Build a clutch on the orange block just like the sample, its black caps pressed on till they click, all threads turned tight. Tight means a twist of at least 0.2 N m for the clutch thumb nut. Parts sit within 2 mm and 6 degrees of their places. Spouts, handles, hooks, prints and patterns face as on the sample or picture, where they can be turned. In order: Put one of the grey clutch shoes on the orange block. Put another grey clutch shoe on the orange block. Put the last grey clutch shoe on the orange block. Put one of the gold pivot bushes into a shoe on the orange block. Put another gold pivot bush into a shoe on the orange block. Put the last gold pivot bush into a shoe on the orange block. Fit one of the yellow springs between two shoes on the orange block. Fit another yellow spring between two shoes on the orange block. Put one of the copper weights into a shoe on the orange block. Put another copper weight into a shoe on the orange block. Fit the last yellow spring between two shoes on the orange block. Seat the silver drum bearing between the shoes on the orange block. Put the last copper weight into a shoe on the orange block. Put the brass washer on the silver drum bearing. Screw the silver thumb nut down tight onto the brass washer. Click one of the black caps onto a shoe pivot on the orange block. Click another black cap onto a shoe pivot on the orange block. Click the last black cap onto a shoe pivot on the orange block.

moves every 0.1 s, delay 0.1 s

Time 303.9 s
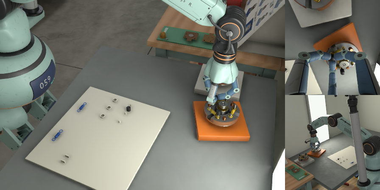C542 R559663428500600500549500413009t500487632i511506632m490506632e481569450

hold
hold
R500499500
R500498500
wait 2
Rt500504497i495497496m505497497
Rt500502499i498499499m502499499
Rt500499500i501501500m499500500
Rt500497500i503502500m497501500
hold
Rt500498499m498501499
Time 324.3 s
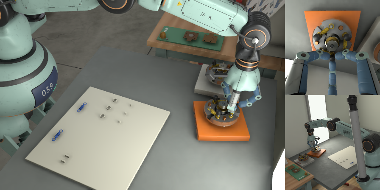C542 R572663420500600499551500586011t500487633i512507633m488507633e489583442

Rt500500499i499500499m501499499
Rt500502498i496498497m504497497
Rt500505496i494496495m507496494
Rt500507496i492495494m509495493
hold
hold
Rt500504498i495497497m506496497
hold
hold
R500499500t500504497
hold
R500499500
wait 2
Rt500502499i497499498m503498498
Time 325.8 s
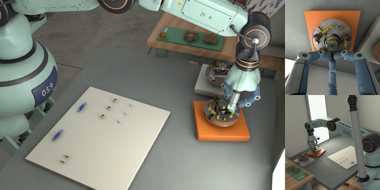C542 R572663420500600499551500586010t500487633i511507633m489507634e489583442

Rt500501500i499500500m501500500
Rt500498500i502501500m498501500
Rt500496500i503502500m497502500
Rt500497499
hold
hold
Rm499500499
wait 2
R500494500t500489501i510506500m490506500
R500487500t500483504i520512509m480512509
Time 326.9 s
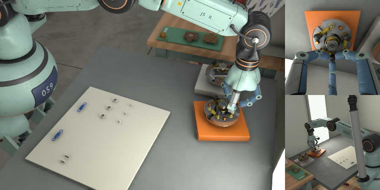C542 R572663420500600499551500586018t500483632i514508633m485508633e489583442

R499480501t500478512i524514514m477514514
R499474501t500481513
R497466500t500488509m491505506
R494460500
R488457500t500498501
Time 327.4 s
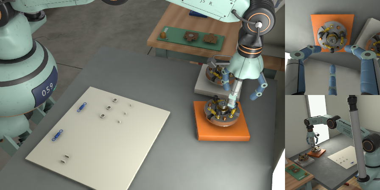C542 R571649420501600499551500586074t500456646i539523647m461523647e487573442

R483458500
R478463501
R474470501
R474478501
R476486501
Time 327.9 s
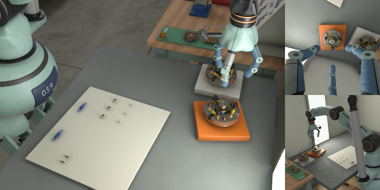C542 R560629420501600499551500586075t500455647i540523647m460523647e476551443

R480493500
R484496500
R491498500
hold
hold
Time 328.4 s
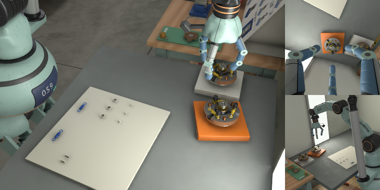C542 R552626420501600499551500586075t500455647i540523647m460523647e470543444

hold
hold
hold
hold
hold
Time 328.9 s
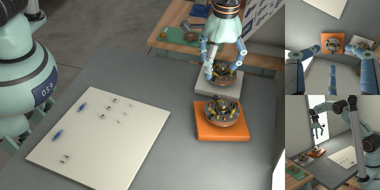C542 R552626420500600499551500586075t500455647i540523647m460523647e470544444

hold
hold
hold
hold
hold
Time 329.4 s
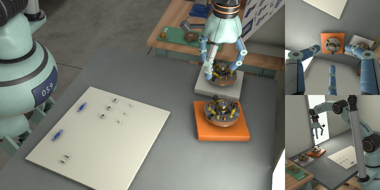C542 R552626420500600499551500586075t500455647i540523647m460523647e471544444

done
